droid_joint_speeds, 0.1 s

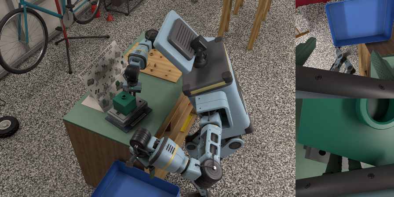R joints 118 29 -98 104 89 -77 -10, 486 -81 101, 7 10 -99, 99 -8 7, 13. L joints 96 87 -46 107 97 -114 65, 374 511 257, 0 0 -100, 70 -72 0, 110. Torso joints 426. Base. Camera 277 1221 1399, 6 -71 -70, -100 -5 -4

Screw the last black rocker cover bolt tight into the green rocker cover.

[-0.03, -0.01, 0.04, 0.01, -0.03, -0.04, 1.00, 1.00, 0.00, 0.00, 0.00, 0.00, 0.00, 0.00, 0.00, 0.00, 0.000, 0.000, 0.000, 0.00]
